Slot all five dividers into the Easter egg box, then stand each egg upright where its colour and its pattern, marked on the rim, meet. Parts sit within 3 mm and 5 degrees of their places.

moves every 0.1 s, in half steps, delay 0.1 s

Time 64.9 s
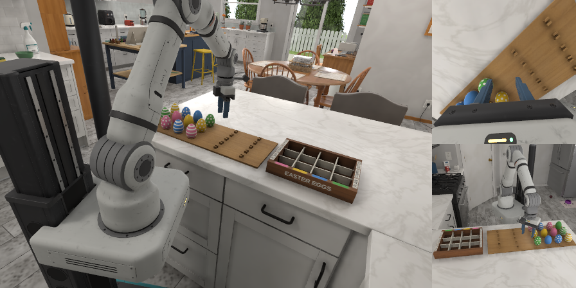C529 R509600498500600500529500404050e475500422

R458498537500512500500
R474498525500508500500
R489500512
hold
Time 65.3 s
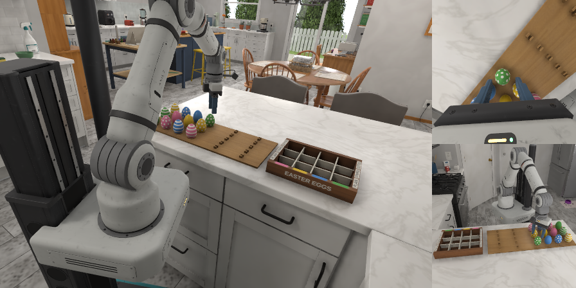C529 R501600505500600500521500402050e472501426

R500500500
hold
hold
R497514500
R494530499
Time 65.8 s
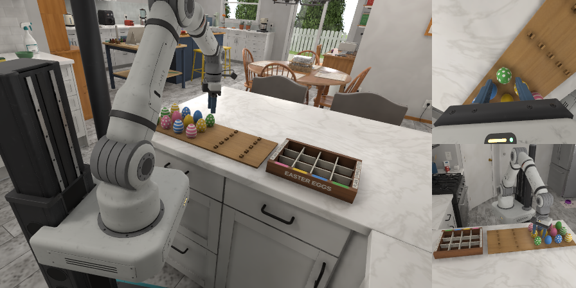C529 R501600505500600500521500402050e472501426

R494540499
R496538498
R499528498
R499518498
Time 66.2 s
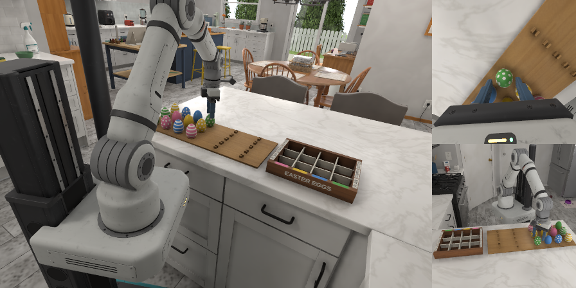C529 R500608505500600500521500402050e473503428

R500508500
hold
hold
R500498500501500502483
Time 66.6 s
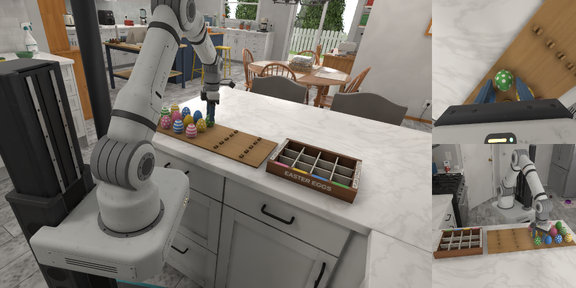C529 R500610505500600500521500402050e473504429

hold
R500500500500500500500
R500500500
hold
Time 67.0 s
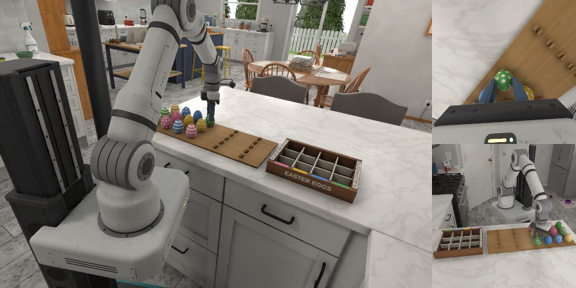C529 R500610505500600500521500402036e473504429

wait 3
R500482500
R505464496
R526454484
R552458465
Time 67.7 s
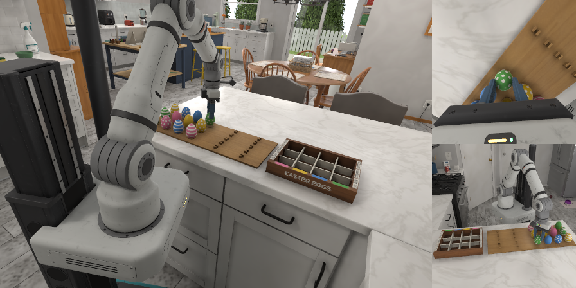C529 R501605504500600500521500402036e473502426

R577470449
R592486439
R598494434
R601498434
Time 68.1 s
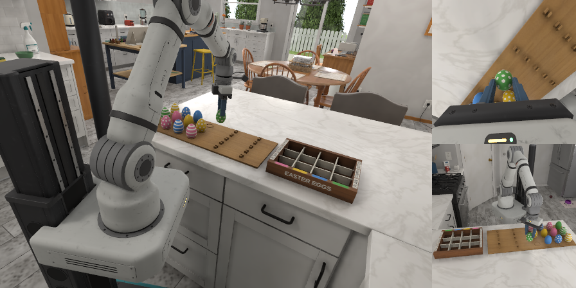C529 R517600494500600500521500402036e479499419

R601496431
R600496433
R601496434
R601496434
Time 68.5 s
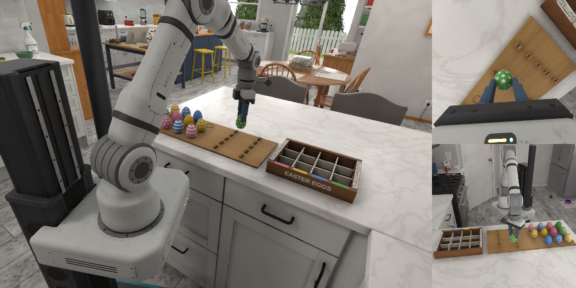C529 R537599480499600500521501402036e488499413

R601496434
R601496434
R601496434
R600496433
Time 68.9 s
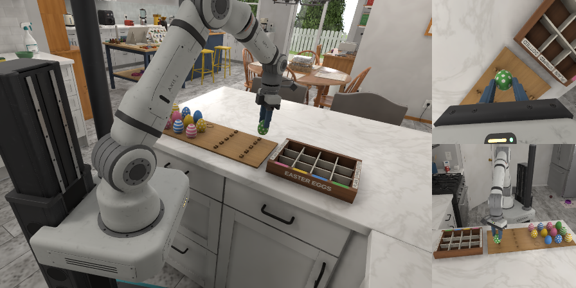C529 R558599467499600500521500402036e497501409

R600496433
R601496434
R601498434
R601498434
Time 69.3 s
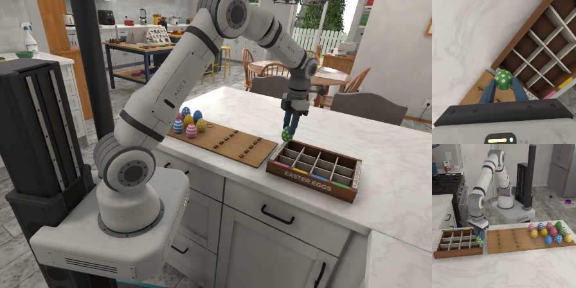C529 R579598453500600500521500402036e508506404

R601498434
R600498435
R600500435
R597500435
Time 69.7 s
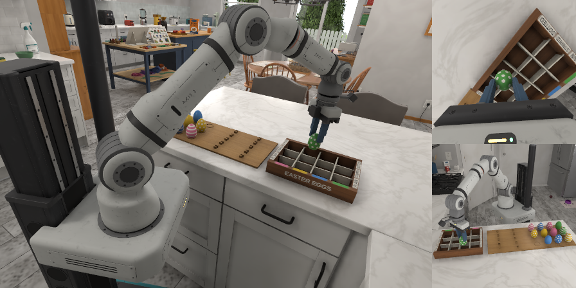C529 R602598438500600500522500402036e521515400

R586500441
R573500453
R551500468
R532500479
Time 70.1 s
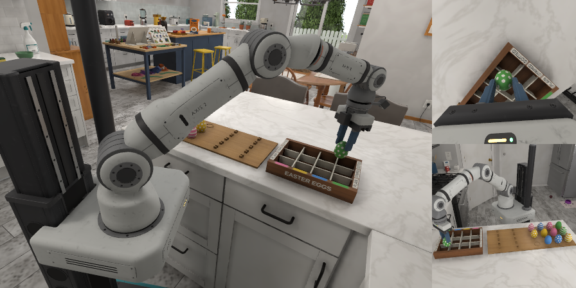C529 R617598428500600500522500402036e531526397

R514498491
R503498497
hold
hold
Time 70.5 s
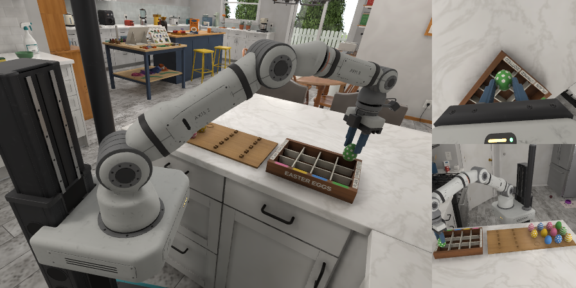C529 R619598427500600500521500402036e532528396

hold
R498516501
R497536503
R498546501
R501542502
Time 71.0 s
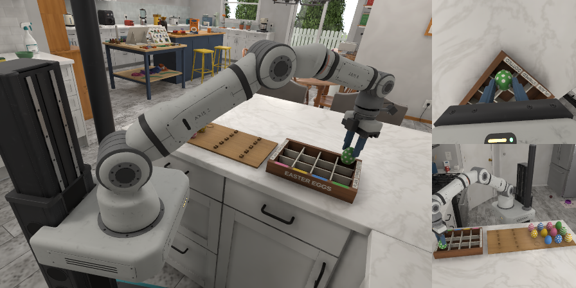C529 R619605427500600500521500402036e532529397

R500532500
R498522501
R498510501
R500506500500500500514
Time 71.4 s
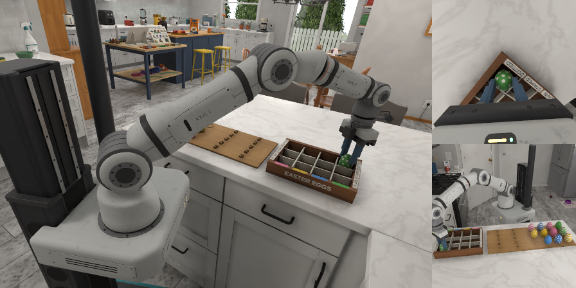C529 R619609427500600500521500402036e533530397

hold
hold
hold
hold
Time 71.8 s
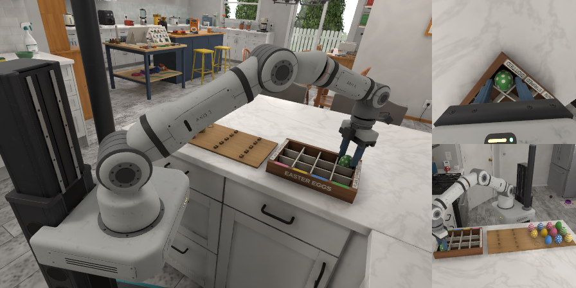C529 R619609427500600500521500402050e533530397

hold
R499478498
R496460501
R479454509
R458468522
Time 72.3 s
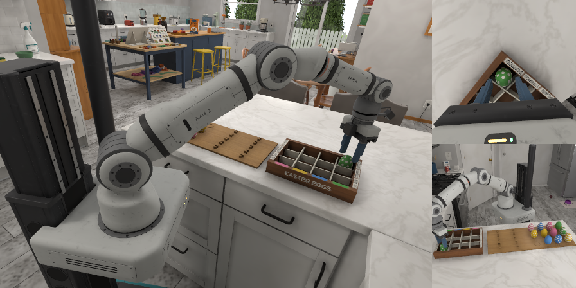C529 R618603427500600500521500402050e531527397

R430480535
R411490543
R399496548
R399500550
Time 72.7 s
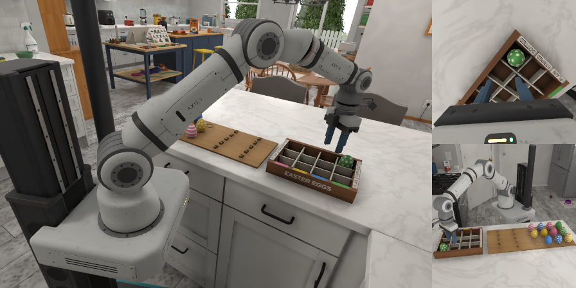C529 R601601436500600500521500402050e520514399

R399500550
R397498552
R396498550
R396500550
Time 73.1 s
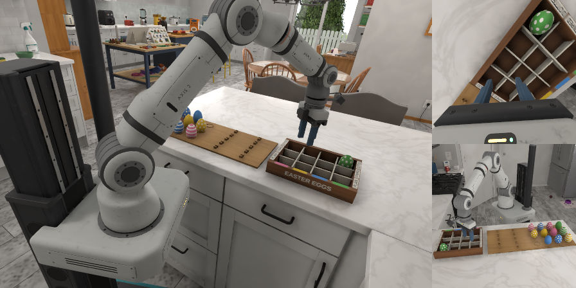C529 R581601446500600500521500402050e507504402

R398500549
R399500550
R399498550
R397498552
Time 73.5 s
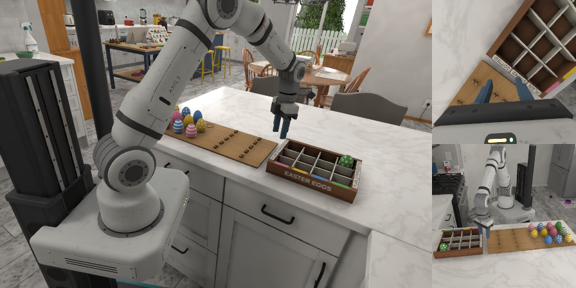C529 R560601456500600500521500402050e495498404

R397500552
R398500549
R399500550
R399498550
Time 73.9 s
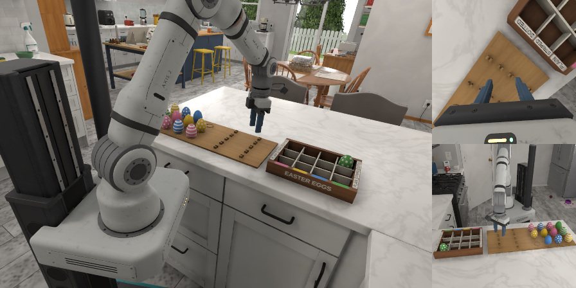C529 R536601468500600500521500402050e485494406

R399500550
R399500550
R399500550
R399498550
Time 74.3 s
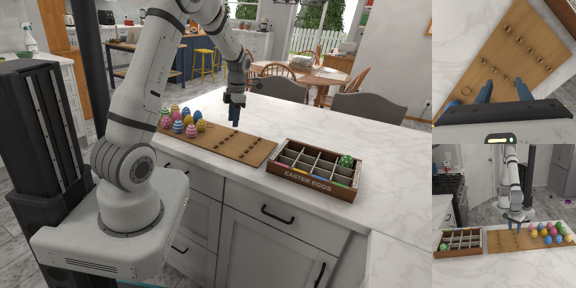C529 R518601477500600500521500402050e476493409

R399500550
R402500548
R415500542
R432500533
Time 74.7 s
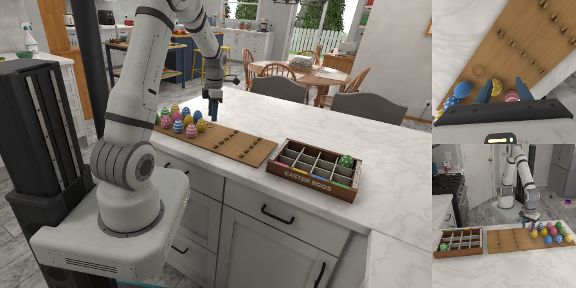C529 R498601486500600500521500402050e469493413

R452500524
R469500516
R485498507
hold
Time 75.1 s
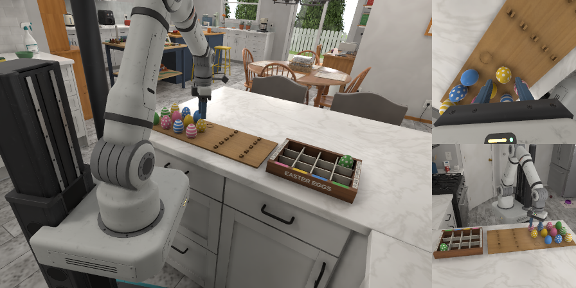C529 R490601490500600500521500402050e466493414

hold
hold
hold
R500514500
R500530500
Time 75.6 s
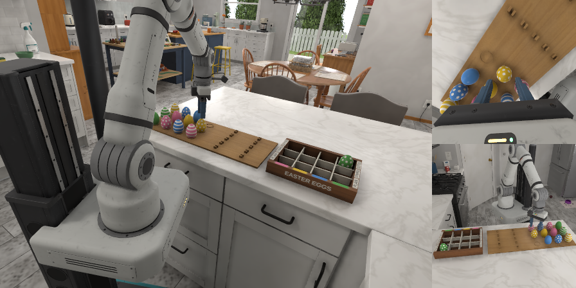C529 R490601490500600500521500402050e466493415

R502538499
R502534499
R500526500
R500516500
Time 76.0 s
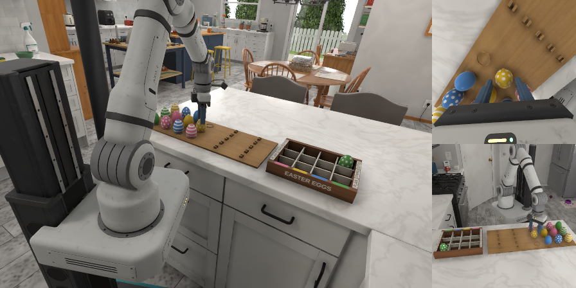C529 R491608490500600500521500402050e468495418

R500508500
hold
hold
R500500500500500500484
hold
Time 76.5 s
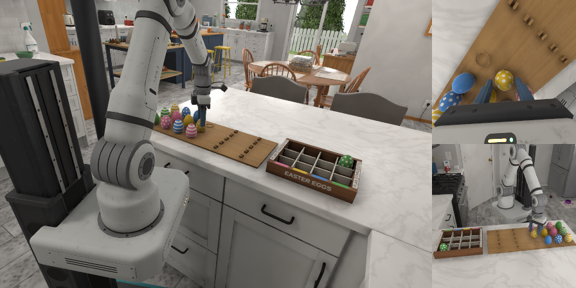C529 R491609490500600500521500402050e468495418

hold
hold
hold
hold
R500482500
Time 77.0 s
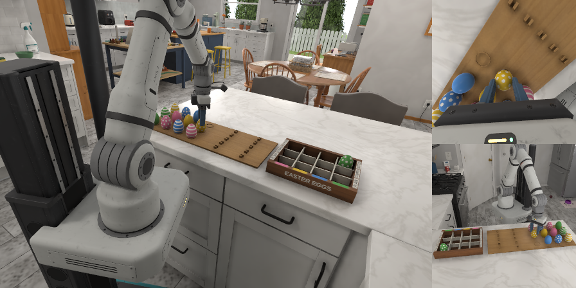C529 R491609490500600500521500402036e468495418

R504464499
R524452488
R550456476
R580470465
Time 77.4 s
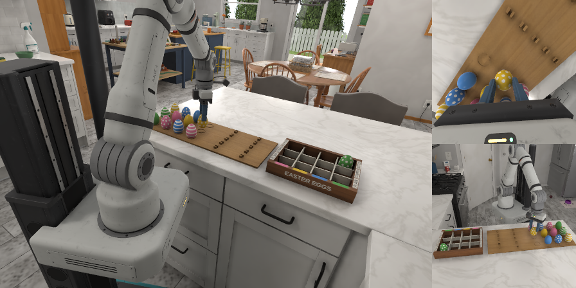C529 R495602488500600500521500402036e468493414

R598486455
R607496450
R607496450
R607496453
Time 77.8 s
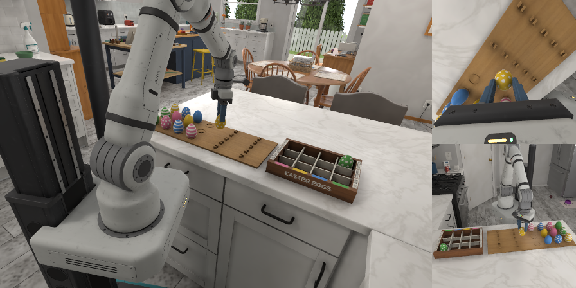C529 R516599478499600500521500402036e476493409

R605496451
R607496450
R607496450
R608496452
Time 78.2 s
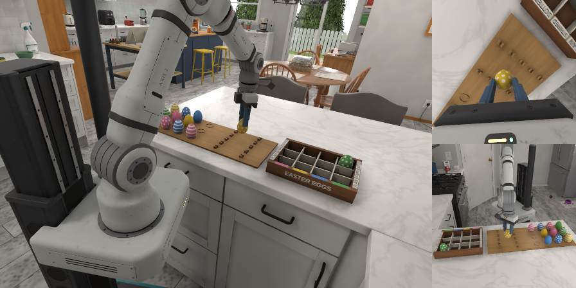C529 R541599467499600500521500402036e485495407

R608498452
R607496450
R605498451
R605498451
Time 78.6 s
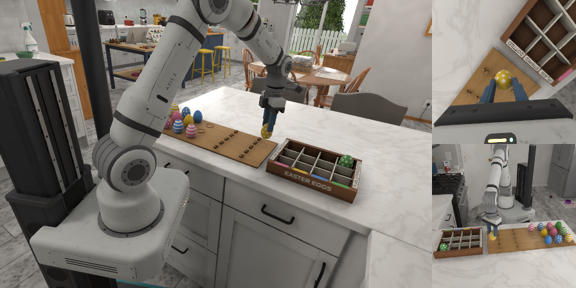C529 R560598458499600500521500402036e496499405

R607498453
R607498453
R602500454
R590500459
